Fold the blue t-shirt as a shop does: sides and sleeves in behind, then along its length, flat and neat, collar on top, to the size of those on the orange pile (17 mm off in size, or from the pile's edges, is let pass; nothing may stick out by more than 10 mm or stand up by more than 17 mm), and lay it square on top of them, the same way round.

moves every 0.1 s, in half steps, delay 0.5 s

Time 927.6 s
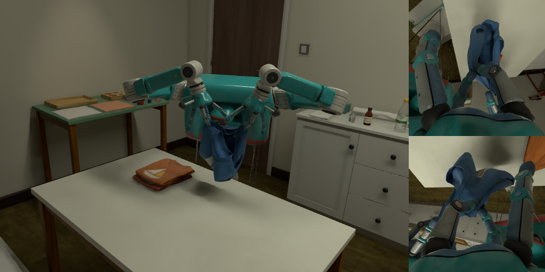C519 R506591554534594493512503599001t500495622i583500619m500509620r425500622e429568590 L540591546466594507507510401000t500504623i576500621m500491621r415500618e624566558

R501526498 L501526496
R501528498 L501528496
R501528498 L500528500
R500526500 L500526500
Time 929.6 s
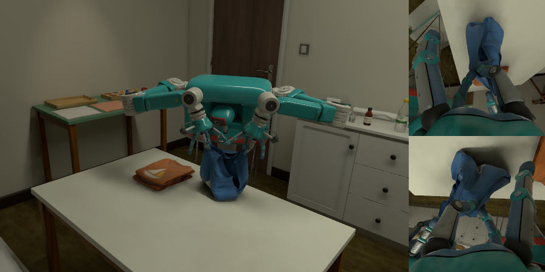C519 R507616555534594493513503599001t500495622i583500619m500509620r425500622e425582591 L540616547467594507507510401000t500504623i576500621m500491621r415500618e628579558

R498502508 L500502506
hold
R501498502
hold
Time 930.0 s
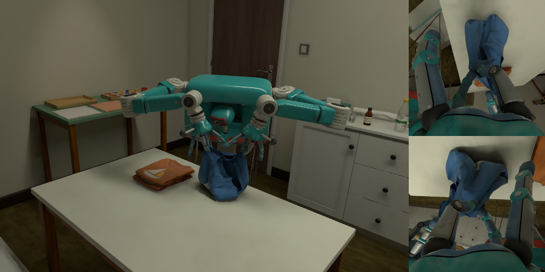C519 R506619558534594493513503599001t500495622i583500619m500509620r425500622e423584592 L540620550467594507506510401000t500504623i576500621m500491621r415500618e629581558

hold
hold
hold
hold
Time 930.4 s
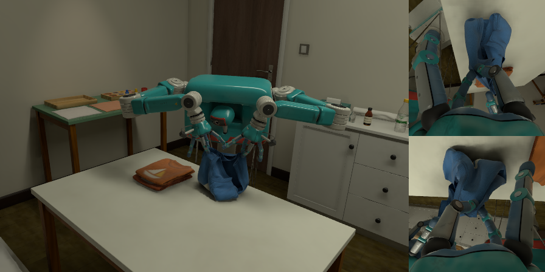C519 R506621559534594493513503599001t500495622i583500619m500509620r425500622e423585592 L540621551467594507507510401000t500504623i576500621m500491621r415500618e629582558

R501498498 L500496500
R499498496499500502500 L499498496
R496500491 L496498491
R496500486 L497500487501498498500
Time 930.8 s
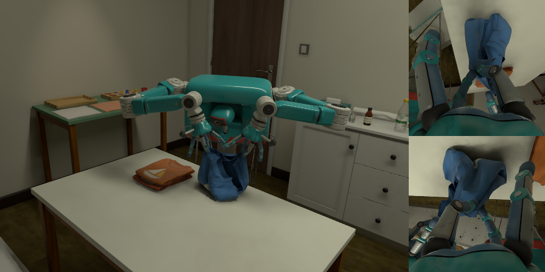C519 R506621559534594493513503599001t500495622i583500619m500509620r425500622e423585592 L540621551467594507507510401000t500504623i576500621m500491621r415500618e629582558

R496502484501498502500 L496500484
R497504482 L495500482501498498500
R496506478499500502500 L496500478
R494508476499500504500 L496502478500498500500
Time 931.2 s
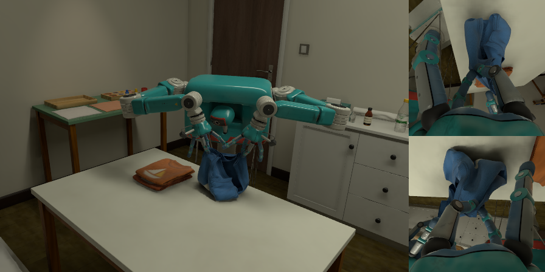C519 R506621558533594493513503599001t500495622i583500619m500509620r425500622e423585592 L540621551467594507506510401000t500504623i576500621m500491621r415500618e629582558

R494506478 L496504478501496498500
R494506478499498502500 L496504478
R494508478499498502500 L494504478
R496508478499500504500 L493506479501498498500
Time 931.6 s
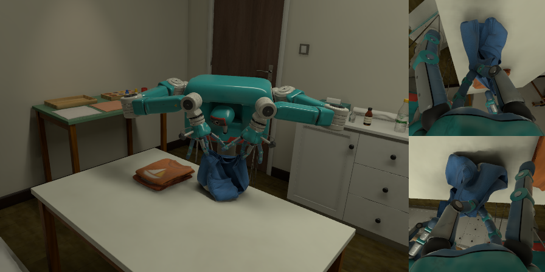C519 R505622555532594493512503599001t500495622i583500619m500509620r425500622e424585591 L539622548468594507508510401000t500504623i576500621m500491621r415500618e626582557

R496508478499500504500 L493506479501496498500
R494510478 L494504478
R494510478501500502500 L494506478499498498500
R496510478501500504500 L496508478499498498500
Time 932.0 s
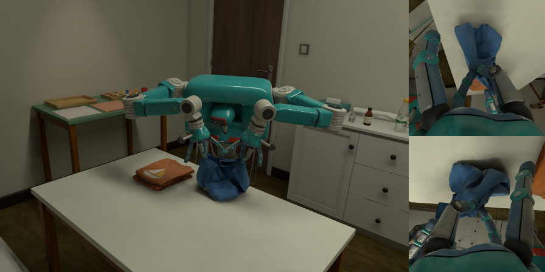C519 R504624550530595493512503599001t500495622i583500619m500509620r425500622e426586590 L538623542468595507510511401000t500504623i576500621m500491621r415500618e624582557

R496512478499498504500 L494508478501498498500
R494512478499498504500 L493508479501498498500
R494514478501500504500 L493510479499498498500
R494514478501500504500 L494512478499496498500
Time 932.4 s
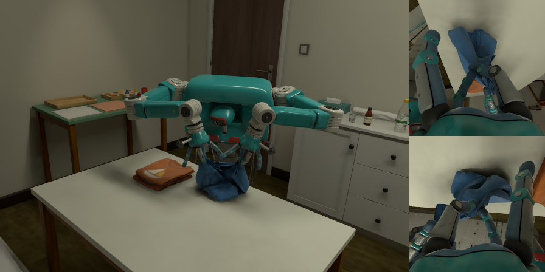C519 R503627544529596494511503599001t500495622i583500619m500509620r425500622e428586589 L536625536469595507512511401000t500504623i576500621m500491621r415500618e621583555

R493516479499498504500 L494514478
R493516479499498504500 L493514479499498498500
R495516480501500504500 L493514481
R495516480501500504500 L493512481501498498500
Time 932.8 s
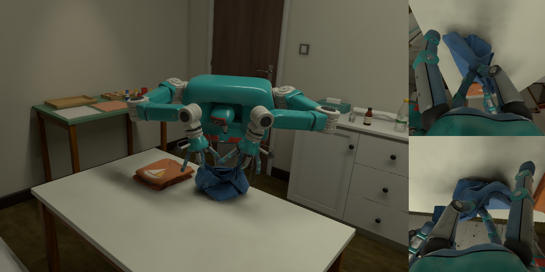C519 R502630539526596494511503599001t500495622i583500619m500509620r425500622e432587588 L535627532471595507513511401000t500504623i576500621m500491621r415500618e617584555

R495518482499500504500 L495512482501496496500
R496518484499498504500 L494512484
R496518484501498504500 L494512486501498498500
R496516484503500505500 L496512486501498498500
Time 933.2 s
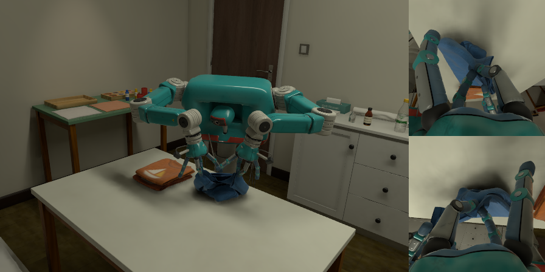C519 R500634533523597495510502599001t500495622i583500619m500509620r425500622e435588587 L533631526473596506515510402000t500504623i576500621m500491621r415500618e613585554

R496516484503500505500 L496510486501498496500
R496516486503498505500 L496510486
R497516487503498505500 L496510486501498498500
R497518487501500504500 L495512488503498497500
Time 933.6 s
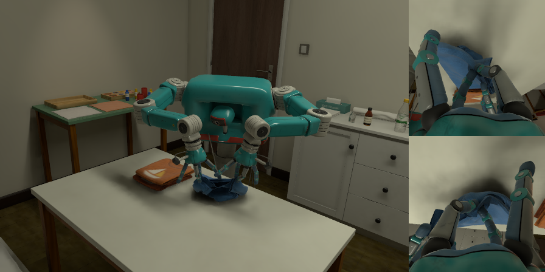C519 R499639529520598496509502600001t500495622i583500619m500509620r425500622e439589585 L532634522475597506517511402000t500504623i576500621m500491621r415500618e609586553

R497518487501500504500 L495512488
R497518489503498505500 L495510488501500496500
R498516491503498505500 L496508491501498496500
R498514493501500504500 L496508493
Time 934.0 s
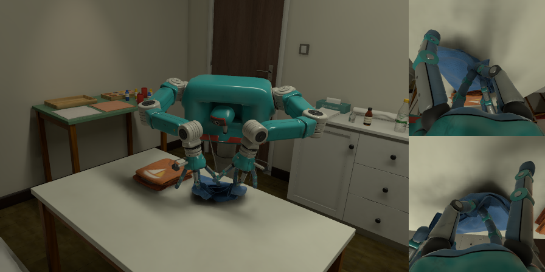C519 R498643525517599499508500600001t500495622i583500619m500509620r425500622e444590584 L530637518476597507519511402000t500504623i576500621m500491621r415500618e605587553

R496512493501500502500 L498506493501498498500
R498510493501500502500 L499506496
R499506496501500502500 L499504498501500498500
R501504498 L498502499
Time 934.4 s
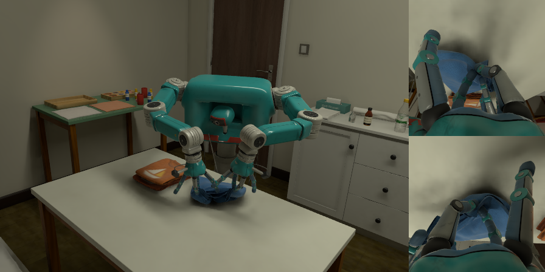C519 R497648522514599501508498600001t500495622i583500619m500509620r425500622e450592583 L529641515479597509520513403000t500504623i576500621m500491621r415500618e600589552

hold
hold
hold
hold
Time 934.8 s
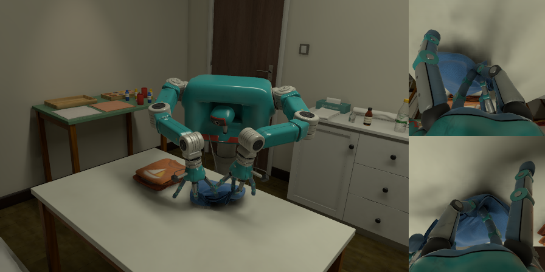C519 R497652521512599503508497600001t500495622i583500619m500509620r425500622e455593583 L529643513480598509521513403000t500504623i576500621m500491621r415500618e597589552

R500496500499504502500t500519486i502500498m500475482
R501494498497506503500t500512491i504500497m500483489r494500497
R501494498t500496498i506500496m500499498r488500494
R499494498497502503500t500485501i512500491m500511503r481500488
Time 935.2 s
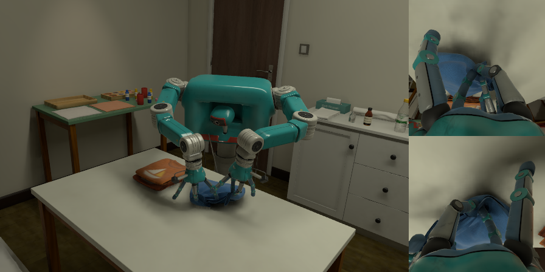C519 R497653520511599503508496600001t500495622i583500619m500509620r425500622e456593583 L528644513481598509521513403000t500504623i576500621m500491621r415500618e596589553

R501494496497500503500t500484501i511500492m500514503
R501492496497500503500t500486502i507500495m500515504r489500492
R501492498497500503500t500494501m500507502
R501494498497500503500t500499500i504500497m500502500
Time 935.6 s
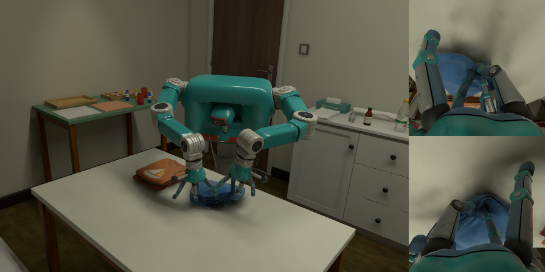C519 R497653520510599502510497599001t500495622i583500619m500509620r425500622e456593583 L528643513481598509521513403000t500504623i576500621m500491621r415500618e596589553

R501494498497500503500
R501492498497500503500i503500497
R500492500495500503500t500501500r498500498
R501492502
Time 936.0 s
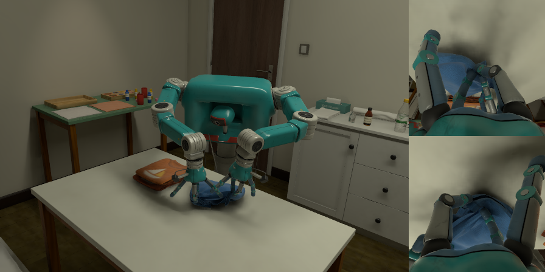C519 R497652519508600500511499599027t500479623i592500612m500520623r406500611e457592582 L528643513481598509521513403000t500504623i576500621m500491621r415500618e596589553

R501494504498500501500e496492499
R501494504497500503500i502500498
R501494504497500503500
R501496504497500503500
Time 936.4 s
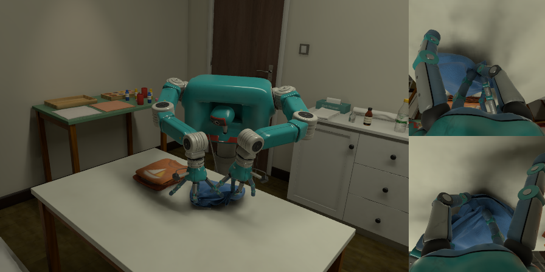C519 R497651518505600498511502599031t500478623i594500610m500522623r405500610e458591582 L528643513481598509521513403000t500504623i576500621m500491621r415500618e596589553

Ri502500498
hold
Ri502500498
Ri502500498
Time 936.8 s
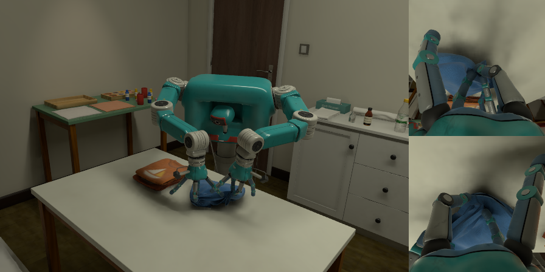C519 R497650518503600495511505599030t500478623i593500611m500522623r405500610e456590582 L528643513481598509521513403000t500504623i576500621m500491621r415500618e596589553

R498496501t500498500i502500498m500502500
R487492503502502501500i502500498
R474490505506502500500 L501496502500504500500
R467490507506504500500 L501494502499504502500
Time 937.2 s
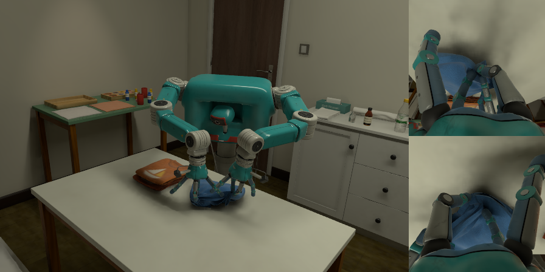C519 R497650518502600494511506599030t500478623i592500612m500522623r405500610e456590582 L528644513481598509521513403000t500504623i576500621m500491621r415500618e596589553

R467492507506504500500i504500497 L499494502498504501500
R472492505506504500500 L501496502498504501500
R474492505506504502500 L501496504498504501500
R476492504506504502500i503500497 L501494504500506500500
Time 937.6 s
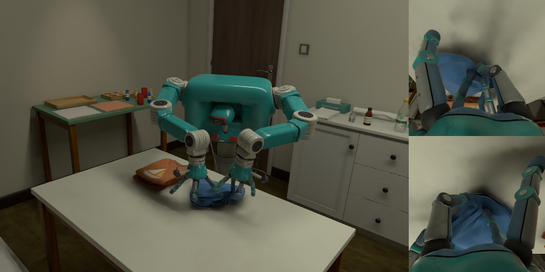C519 R496650518502600494511506599031t500477623i591500613m500522623r405500610e455589582 L528643513481598509521513403000t500504623i576500621m500491621r415500618e596589553

R480492505506504500500i503500497 L501494504498508499500
R486494504506508500500i503500497 L501492504498510501500
R489496503504510501500i502500498 L502492507495512503500
R493496504502516501500 L502492509495512503500
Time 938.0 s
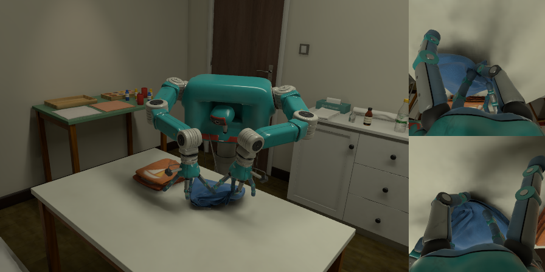C519 R490648519502600499513501599034t500476623i591500613m500524623r405500610e451589583 L528643513480598509518513402000t500504623i576500621m500491621r415500618e597589553

R493496504500524500500 L502490509495512503500
R493498504500526500500i502500498 L502488507497514503500
R493498504500524500500i502500498 L502488507497514503500
R495498505500524500500i502500498 L502490509495512503500
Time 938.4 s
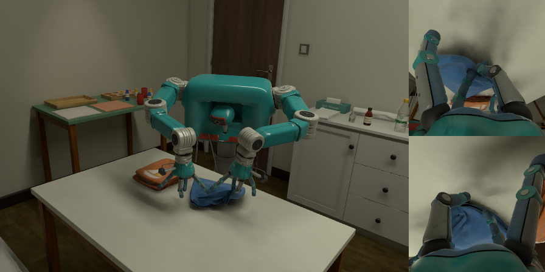C519 R484647520502600504518496598034t500476623i593500612m500524623r405500610e450588583 L529642514480598509512511401000t500504623i576500621m500491621r415500618e598589553

R497498503500526500500 L502488509495512503500
R497496503500526500500 L504488509496514501500
R498496501498524499500i504500497 L502490509496514501500
R499498502499522498500 L500492506495514503500
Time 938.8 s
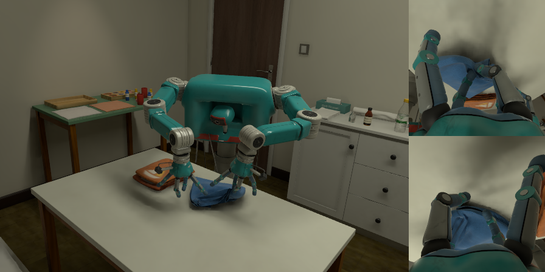C519 R482647521502600505533495594034t500476623i592500613m500524623r405500610e449589583 L529641515479597508501508400000t500504623i576500621m500491621r415500618e600588553

R504498501501520498500 L500492506497514503500
R508498500502520499500i503500497 L503494505497512503500
R513500499502518499500i503500497 L501496502498508501500
R517502499501516498500i503500497 L501496502498504501500
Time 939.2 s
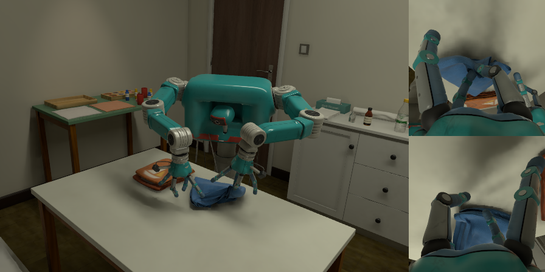C519 R481647521503600505551494586034t500476623i590500614m500524623r405500610e447589583 L529639517478597507491505400000t500504623i576500621m500491621r415500618e603588553

R519502497501516498500i502500498
R523502498501518496500
R530502498501518496500
R530504496502518499500i502500498
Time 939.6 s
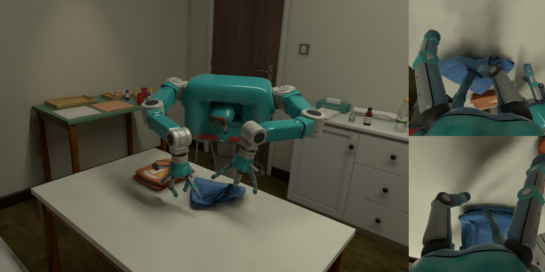C519 R482647521504600505564493576034t500476623i593500611m500524623r405500610e447590584 L529638518476597506481502402000t500504623i576500621m500491621r415500618e604587553

R530504496502516499500i502500498
R519502499i502500498
hold
hold
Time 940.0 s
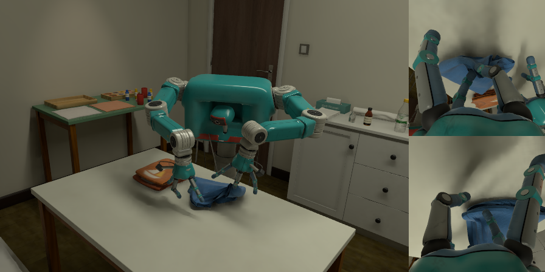C519 R486649520506600506572492568034t500476623i593500612m500524623r405500610e451591583 L530638518476597505479500402000t500504623i576500621m500491621r415500618e605587553

hold
hold
hold
hold
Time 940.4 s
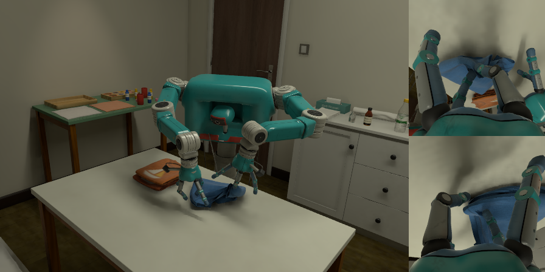C519 R492650519509599507580489559034t500476623i591500613m500524623r405500610e458591582 L530638518476597505480500402000t500504623i576500621m500491621r415500618e605587553

R502496507 L501496504 B502500500
R503496511500502500500e483494501 L503496511 B505500500
R503500518 L503498518 B508500500
R506498522 L504498522 B510500500
R507498527 L506498524 B512500500
R507496529 L507496527 B513500500
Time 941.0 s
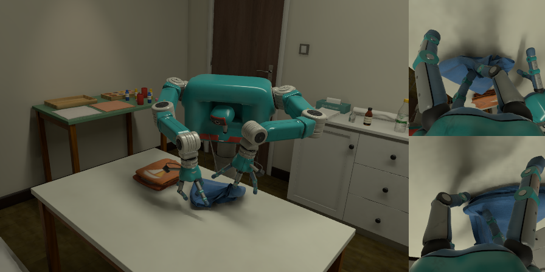C519 R492650519509599507580489559034t500476623i590500614m500524623r405500610e458591582 L530638518476597505479500402000t500504623i576500621m500491621r415500618e605587553

R505498526 L505498526 B513500500
R504498524 L506498524 B512500500
R505498520 L505496520 B509500500
R504496514 L503496513 B506500500
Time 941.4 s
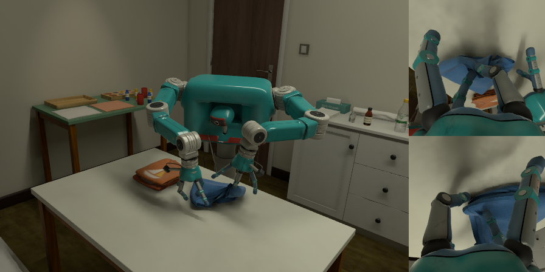C519 R492650519509599506581489558034t500476623i590500614m500524623r405500609e452591580 L530638518476597505480500402000t500504623i576500621m500491621r415500618e606588550

R502496509 L500496508500502500500
hold
hold
hold
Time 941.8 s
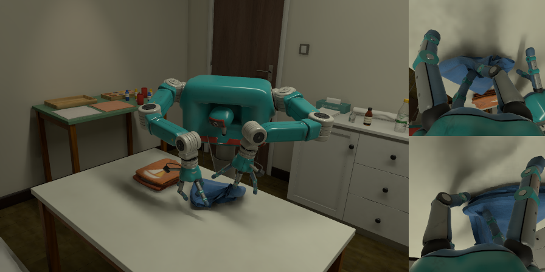C519 R492650519508599506581490558034t500476623i590500614m500524623r405500609e445592575 L530638518476597505480500402000t500504623i576500621m500491621r415500618e609588545

hold
hold
R502496501501498498500
R503496497502494499500
R504498493503490497500
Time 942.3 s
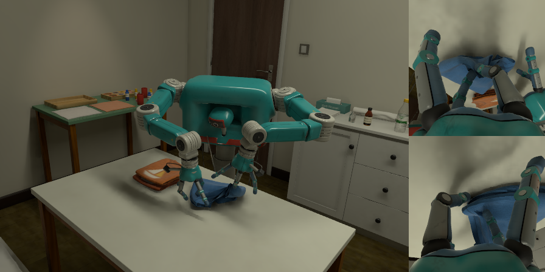C519 R492650519508599506581490558034t500476623i590500614m500524623r405500609e443592574 L530638518476597506479501402000t500504623i576500621m500492621r415500618e609588544

R505498491504488495500
R505498489505486495500
R505500489506484493500
R505502489506482493500
R505502489506482493500
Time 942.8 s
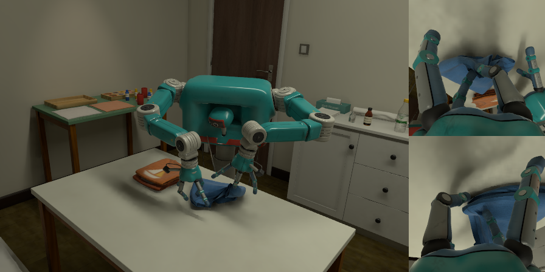C519 R492650519509599507579488560034t500476623i590500614m500524623r405500609e444592574 L529638518476597506479501402000t500504623i576500621m500492621r415500618e609588544

R505502489506486493500
R504504493505490495500
R503504497505492497500
R502504499503494497500
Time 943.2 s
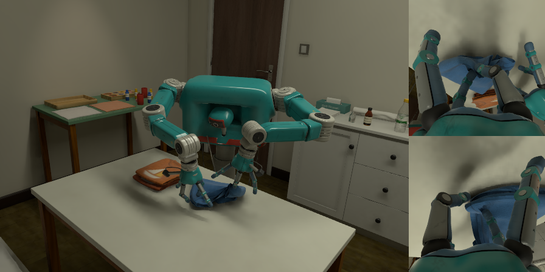C519 R494650517513598513572482567034t500476623i590500614m500524623r405500609e450592573 L530638518476597506479501402000t500504623i576500621m500492621r415500618e609588544

R502504501502496499500
R499504502502496499500
Re508500502
Re492500500
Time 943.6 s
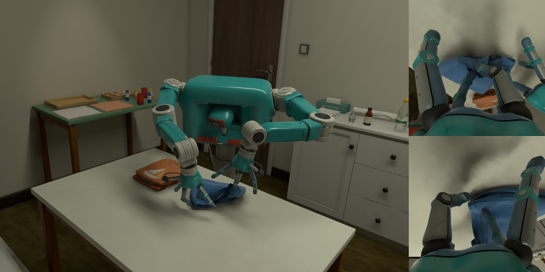C519 R495652515516597518564476573034t500476623i590500614m500524623r405500609e461592572 L530638518476597506479501402000t500504623i576500621m500492621r415500618e609588544

Re496500501
Re499500502
Re499500502
Re499500502
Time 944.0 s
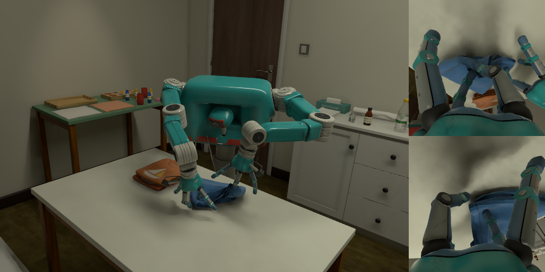C519 R495654515518596522559471575034t500476623i590500614m500524623r405500609e471591573 L530638518476597506479501402000t500504623i576500621m500492621r415500618e609588544

Re499500502
Re499500502
Re499500502
hold
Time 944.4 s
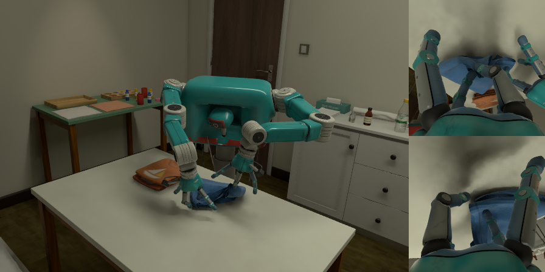C519 R495654514518596522559472575034t500476623i590500614m500524623r405500609e470591573 L530638518476597506479500402000t500504623i576500621m500492621r415500618e609588544

hold
hold
R501496502t500505500i506500495m500496500r499500499
R503496505
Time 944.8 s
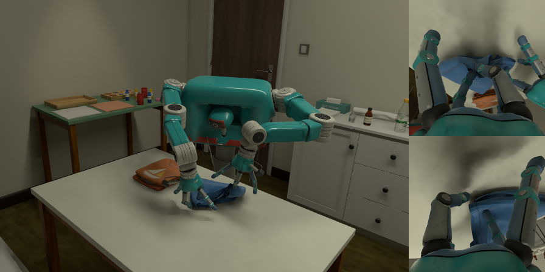C519 R495654515518596522559472575034t500476623i590500614m500524623r405500609e470591573 L530638518476597506479501402000t500504623i576500621m500492621r415500618e609588544

R505496505t500505500m500496500
R502496507502502499500t500505500m500495500
R504496507t500505500m500495500
R506496508500500500500t500505500i501500499m500495500
R504496507t500505500m500495500
R502496507t500505500m500495500
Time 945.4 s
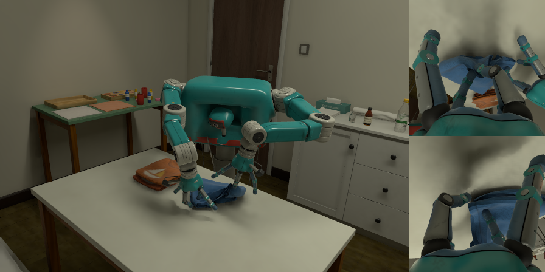C519 R496654515518596522559472576028t500480623i593500612m500521623r405500610e469591572 L530638518476597506479501402000t500504623i576500621m500492621r415500618e609588544

R505496505t500505500m500495500
R505494505t500505500m500495500
Rt500505500m500495500
Rt500505500m500494500
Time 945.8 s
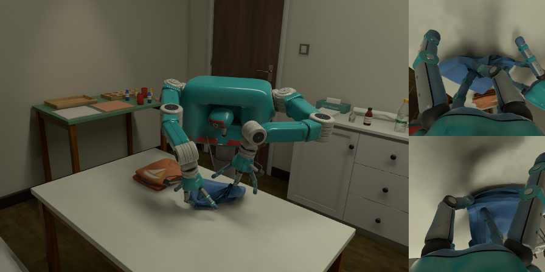C519 R497653516518596523559471575017t500485623i596500609m500516623r405500610e466591572 L530638518476597506479501402000t500504623i576500621m500492621r415500618e609588544

R501498502t500505500m500494500
Rt500506499m500493499
Rt500507499m500491501
Rm500490500
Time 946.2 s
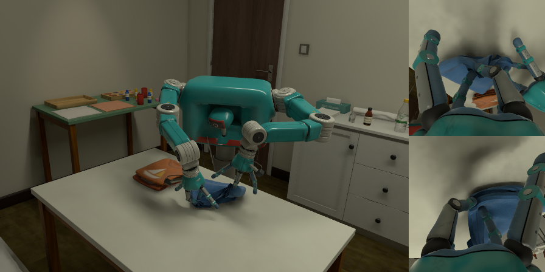C519 R497653517518596523559471575007t500491623i595500610m500511623r405500610e463591572 L530638518476597506479501402000t500504623i576500621m500492621r415500618e609588544

Rt500511494i500500499m500482490r499500499
Rt500519487i498500502m500468480r502500502
Rt500526482i495500504m500460471r505500504
Ri495500504r506500505
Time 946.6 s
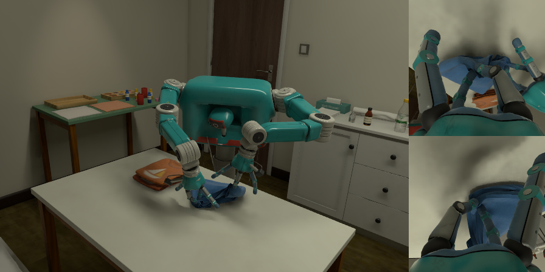C519 R497653517518596523559471575001t500494625i595500610m500509625r405500610e462591572 L530638518476597506479501402000t500504623i576500621m500492621r415500618e609588544

Rt500524483i494500504r506500505
Ri495500504r505500504
Ri495500504
R499496502i495500503r503500502
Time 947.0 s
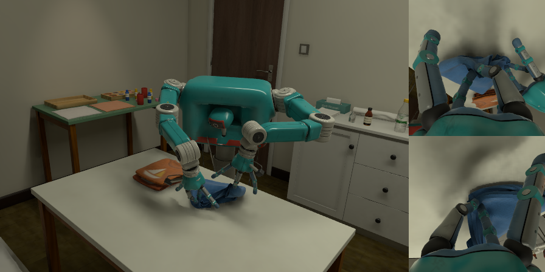C519 R497653517518596523559471575000t500496625i594500611m500508628r406500610e462591572 L530638518476597506479501402000t500504623i576500621m500492621r415500618e609588544

R499494504i498500501
R500490506498500501500
R500490506
R500488506498500501500t500525482
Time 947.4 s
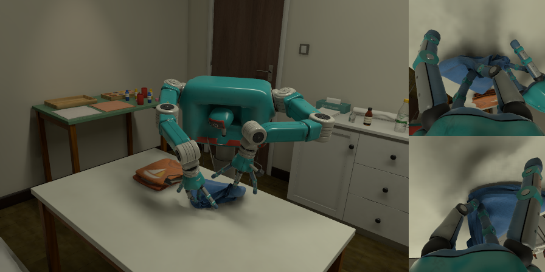C519 R497653517518596523559471575000t500496625i587500616m500508628r412500616e462591572 L530638518476597506479501402000t500504623i576500621m500492621r415500618e609588544

R500486506498500501500
R500484508495500503500
R500484508495500503500
R500486508497500503500
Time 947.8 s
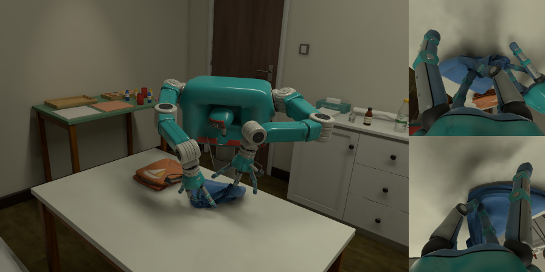C519 R497652517518596523559471575000t500496625i581500620m500508628r416500618e460590572 L530638518476597506479501402000t500504623i576500621m500492621r415500618e609588544

R500486506498500501500
R500488506498500501500
R498488506498500501500
R501490504
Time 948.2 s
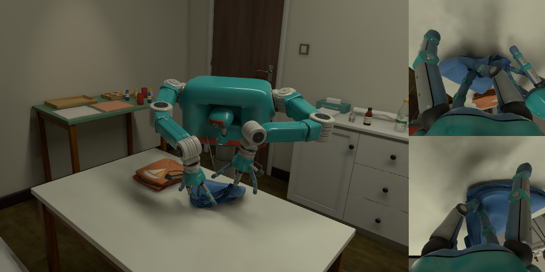C519 R497650518516597520560475576000t500496625i580500620m500508628r417500619e455589572 L530638518476597506479501402000t500504623i576500621m500492621r415500618e609588544

R501492502498498501500
hold
R499496502500500500500
hold
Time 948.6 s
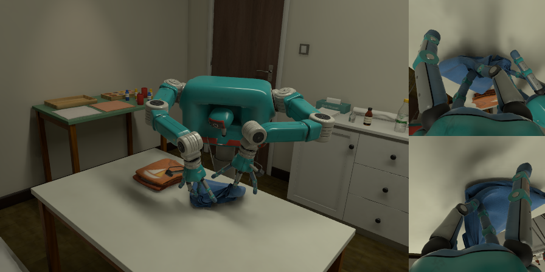C519 R497647519514597517560478577000t500496625i580500620m500508628r417500619e452587572 L530638518476597506479501402000t500504623i576500621m500492621r415500618e609588544

hold
hold
R501496504 L501496502
R501492504 L501494504
